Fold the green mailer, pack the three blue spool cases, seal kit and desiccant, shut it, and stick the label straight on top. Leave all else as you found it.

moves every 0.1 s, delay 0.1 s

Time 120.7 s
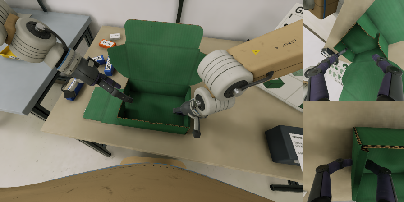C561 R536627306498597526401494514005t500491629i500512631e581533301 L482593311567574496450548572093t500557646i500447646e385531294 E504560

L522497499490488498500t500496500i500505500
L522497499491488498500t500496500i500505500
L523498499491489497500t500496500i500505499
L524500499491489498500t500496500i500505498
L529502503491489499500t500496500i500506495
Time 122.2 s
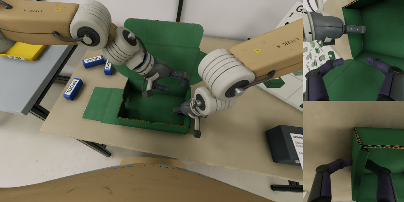C561 R536626306498597526401494514005t500491629i500512630e581532301 L524600320568573501429566523048t500537636i500472631e423537311 E504560

Lt500496495i500505500
Lt500496497i500505500
L500498499t500496498i500505500
Lt500497500i500505500
Lt500498500i500505500
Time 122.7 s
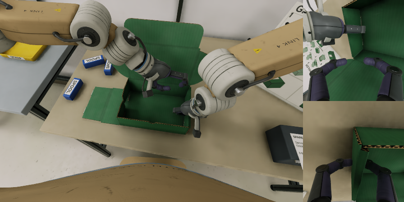C561 R536626306498597526401494514005t500491629i500512630e581532301 L524600320568573501429566523035t500530630i500479631e423537311 E504560

Lt500494500i500505500
Lt500494500i500505500
Lt500494500i500505500
Ri500495498 Lt500495500i500505500
Lt500496500i500505500
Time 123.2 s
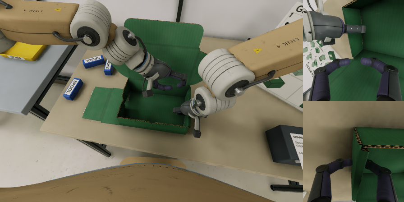C561 R536626306498597526401494514005t500491629i500512630e581532301 L524600320568573501429566523020t500523630i500486631e423537311 E504560

Lt500496500i500505500
Lt500495500i500505500
Lt500495500i500505500
Lt500495500i500505500
Lt500495500
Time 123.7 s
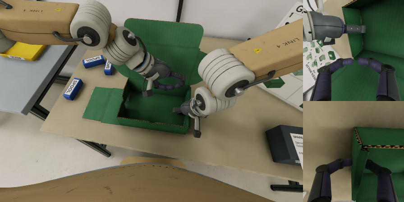C561 R536626306498597526401494514005t500491629i500512631e581532301 L524600320568573501429566523006t500516630i500493631e423537311 E504560

Lt500495500
Lt500495500
Lt500495500
Lt500495500
L506501499t500499499i500502499
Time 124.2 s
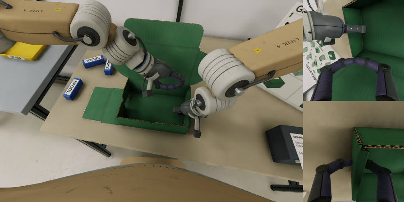C561 R536626306498597526401494514005t500491629i500512631e581532301 L524600320568573501429566523000t500509631i500495631e423537311 E504560

L517504499t500498498i500504498
R501499499 L525506498500499500500i500505497
L527507498t500498498
L524507499
L520508499
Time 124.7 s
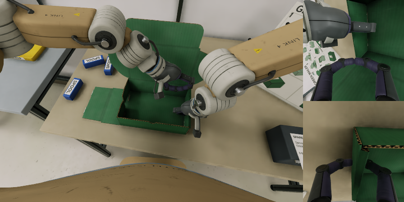C561 R536626306498597526401494514005t500491629i500513631e581532301 L534604320568573502429566523000t500509630i500496631e434540311 E504560

L515509498
L510509498i500503498
L505507499
Lt500499499
L500500499
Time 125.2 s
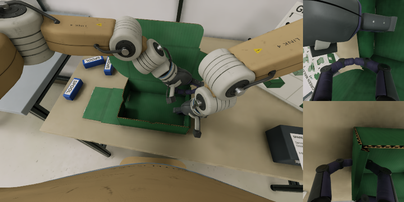C561 R536626306498597526401494514005t500491629i500513631e581532301 L541609320568573502429566523000t500509630i500496630e440543311 E504560

hold
Li500502499
L499500499
L499503499
L499505499
L499506498t500497498i500505496
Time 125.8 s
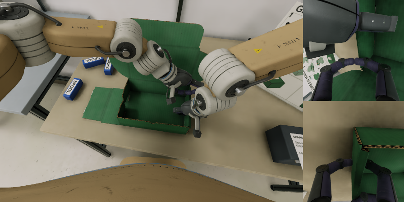C561 R536626306498597526401494514005t500491629i500513631e581532301 L541609320569573502429566523000t500508629i500495630e440544311 E504560

L500508498t500493495i500513490
L500510498t500490493i500520484
L500511498
L499512498i500519487
L499513498t500492495i500519488
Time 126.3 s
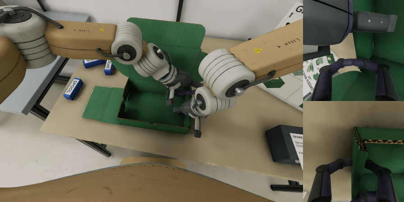C561 R536626307498596526401494514005t500491629i500513631e581532301 L541611321569573502429567523000t500505626i500494627e440546311 E504560

R499498499 L500513498t500493495i500518488
L500513498t500494496
L500513497t500495496
L499513497i500518490
Lt500496498i500518491
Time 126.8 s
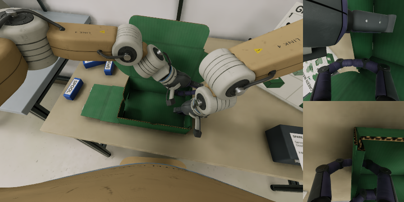C561 R537626307498597526401494514005t500491629i500512631e582533301 L541612321569572503429567523000t500504624i500493625e440546311 E504560

Lt500496498
Lt500497498i500517492
hold
hold
Lt500497499i500516493
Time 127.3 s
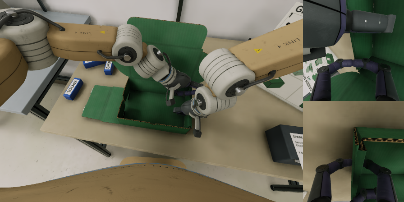C561 R536626307498597526401494514005t500491629i500513631e582533301 L541612321569573502429567523000t500505622i500493624e440546311 E504560

Lt500498499
hold
Li500515493
Li500515494
Lt500498500
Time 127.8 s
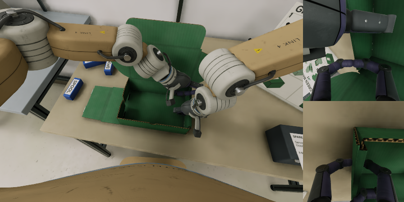C561 R536626307498597526401494514005t500491629i500513631e582532301 L541612321569573502429567523000t500505622i500493623e440546311 E504560

Li500514494
hold
hold
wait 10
Rt500506496i500492496 L498505497
Rt500510493i500485491 L497500497
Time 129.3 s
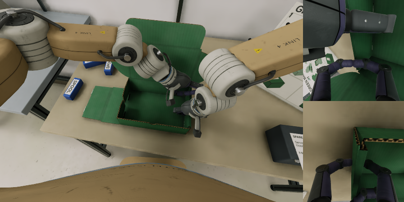C561 R536626307498597526401494514005t500491629i500513631e581532301 L540612321568573502429566523000t500506622i500493623e440546311 E504560

Rt500513490i500479486 L496495497i500514494
Rt500510493i500484490 L493490497500500500500t500499499i500511495
Rt500503498i500494497 L485485498500499500500t500505502i500500499
Rt500498500i500501500 L475484497500499501500t500518505i500481505
Rt500496500i500504500 L463484496500500502500t500525504i500467506
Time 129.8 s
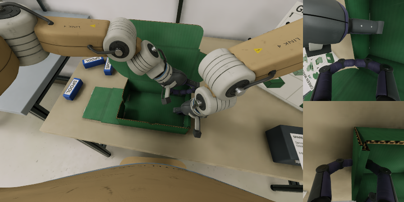C561 R536626306498596526401494514006t500491629i500513631e581532301 L534607320567574503428565522005t500514626i500493626e433543311 E504560

Rt500494501i500505500 L454485495500500502500t500521503i500471505e460484499
Rt500491502i500507499 L449486494500500504500t500511502i500484502e457483496
R500496498t500493501i500503500 L447488494500500505500i500496500e459484493
R500485499499500500500t500496500e501484498 L447492494501499508500t500500501
R499473499497500500500i500499500e502468497 L446496495501499511500t500498500i500502500
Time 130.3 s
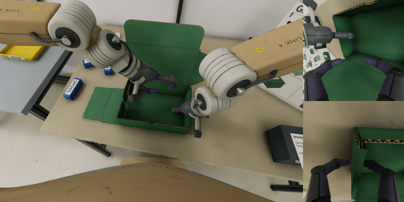C561 R536623306498597526401494515021t500481630i500519631e581529300 L507601317561579505422559522052t500535630i500466631e411534308 E504560

R498468499495499501500e505465494 L446499495501499513500
R496468499495499502500t500506500i500494499 L447501496501498514500t500498500
R492472500496499504500t500505500 L446502497502498514500t500498500i500502499
R487477500497499507500t500504500i500495499 L446502498502498514500
R480485500498498510500t500503500i500496500 L446504500501498513500
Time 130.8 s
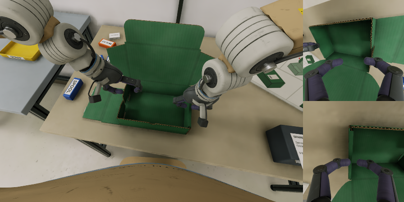C561 R532608306491598519402489513011t500486630i500514630e585516298 L478602316542590510410539521046t500532630i500469631e397526302 E504560

R476491500500498513500 L446505503501498512500i500501500
R474500500500498513500t500499500i500499500 L448508505501498511500t500499500e482496486
R474509501500498512500t500502499i500495498 L450512507501498511500i500501500e482498487
R477521501500498509500t500502500i500499500 L456520508501499510500e487506491
R482530500501499506500t500502499i500496498 L461528508501499508500e490514493
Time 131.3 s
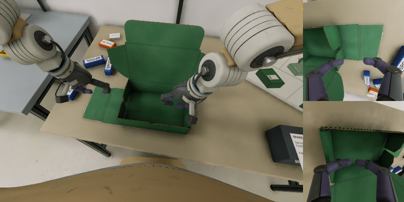C561 R518611307471594517405469510004t500488629i500509630e588524299 L451609320524596513404521518044t500531630i500470630e386526295 E504560

R487534500t500500501i500501501 L467536508501499506500e492520495
R491534500 L473539507501499505500
R494531500 L484525504
R497525500 L495507501
R499514498
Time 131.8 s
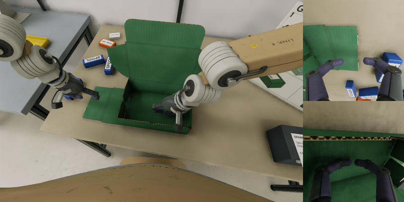C561 R513628308469593518406467510005t500488630i500510630e584538300 L439623323517598514403515517044t500531630i500470630e383533292 E504560

hold
hold
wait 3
L502498499
hold
Rt500501500 L502498499
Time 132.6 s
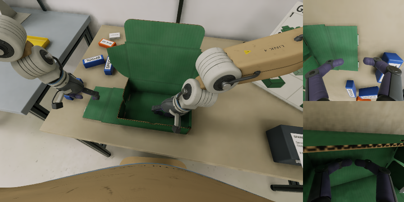C561 R513629308469593518406467509005t500489630i500510630e583539300 L439623323517597514403515517044t500531630i500470630e383533292 E504560

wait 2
R501500499
R501503499
R501505499
R500508499t500499501
R500509499t500498502
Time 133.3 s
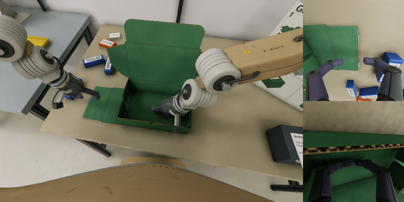C561 R513630308470594519406468509002t500491628i500510630e583540301 L439623324517597514403515517044t500531630i500470630e383533293 E504560

R499509499t500496503
R499510499t500495504
Rt500494505
Rt500494506
Rt500493507
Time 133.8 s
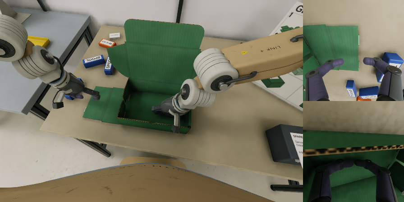C560 R514630309471594518405469510001t500492626i500510630e582540301 L439623324517597514403515517044t500531630i500470630e383533293 E504560

Rt500492507
Rt500492508 L501499500
R499510498t500491508 L502503501
Rt500491508 L504507502
Rt500490507 L504512501501501499500
Rt500490507 L503514500
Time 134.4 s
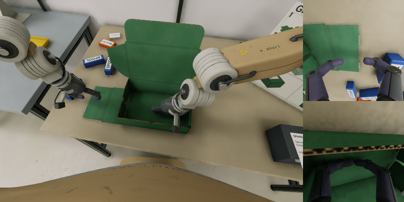C560 R513630309472594519405470510003t500491629i500510630e582540301 L440626325518597514403515518044t500531630i500470630e384535294 E504560

Rt500490507 L502509499
hold
Rt500489507
Rt500489508
hold
L501500500
L501501500
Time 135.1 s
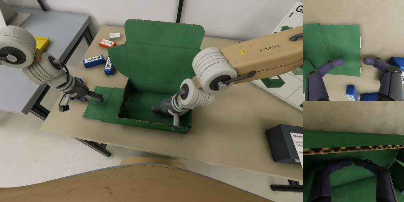C560 R513630309472594519405470510004t500490630i500510630e582540301 L441629325518597515403516518044t500531630i500470630e384537295 E504560

Rt500490506 L503501499
L505501499
L506500499
Rt500490505 L506500498
L506500498
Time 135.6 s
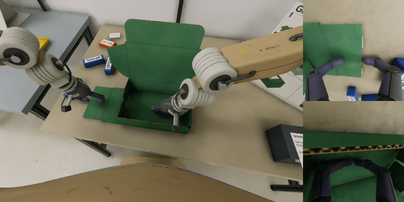C560 R513630309472594519405470510004t500490630i500510630e582540301 L442630325518597515403515518044t500530630i500470630e386538296 E504560

L506499498
Lt500500501
hold
Lt500498501
hold
Rt500491505
L503500499t500497500
Rt500491506
L504500499
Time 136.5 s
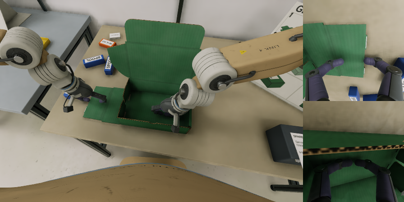C560 R513630309472594519405470510004t500490628i500510630e582540301 L444630324518597515403515518045t500532630i500470630e387538297 E504560

Rt500492506 Lt500496500
hold
hold
L504496499499501497500
Rt500492506 L504492498499501493500t500495499
Rt500493506 L503488499499501490500
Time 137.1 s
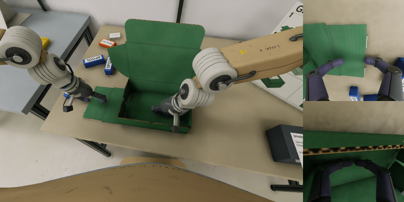C561 R513630309472594518405470510003t500490628i500510630e582540301 L444629324521597514404519518046t500533632i500470630e385538295 E504560

L503486498499502489500t500493498
L505484498498503488500
L506482498498503487500t500492497
L509481498498502488500t500491497
L512481497499502490500t500491497
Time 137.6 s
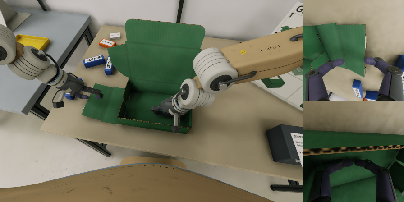C560 R514630309472594519405470510003t500490628i500510630e582540301 L445621324540591510410538521046t500532630i500470630e377537287 E504560

L515481497499502493500t500491498
L516484497
Rt500493506 L512490497
Lt500498500
Lt500500501
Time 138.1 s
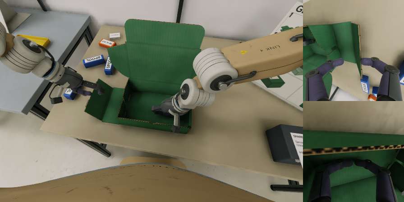C560 R514630309472594518405470510002t500491628i500510630e582540301 L450614323545589509412543522038t500525628i500470630e377535287 E504560

L502499499t500501501
L501500499500500500500t500502502
L495507500501499506500t500502502
Rt500492506 L489514502502498513500t500502502
L489518503502498515500t500502502e514497515
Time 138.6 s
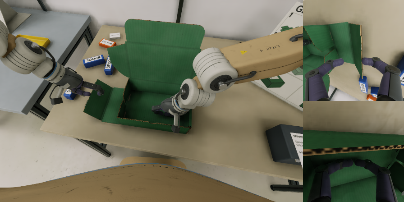C560 R514630309472594519405470510002t500491628i500510630e582540301 L447618324537592510409535521042t500529630i500470630e378535289 E504560

L491521502502498514500t500502501e517500517
L494523501502498512500e517505516
L496523500502498510500e514509513
L498514500e510507508
L500504500501499502500t500500499e504503503
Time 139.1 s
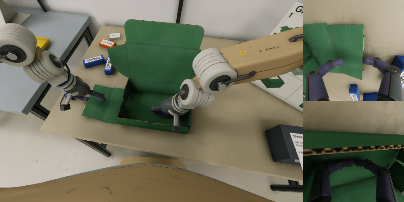C561 R513630309472594518405470510003t500491628i500510630e582540301 L443629325519597514403517519044t500530631i500470630e385538295 E504560

Le501499501
hold
hold
L508497498500501497500
Rt500491506 L514494497499501494500t500493500i500506500
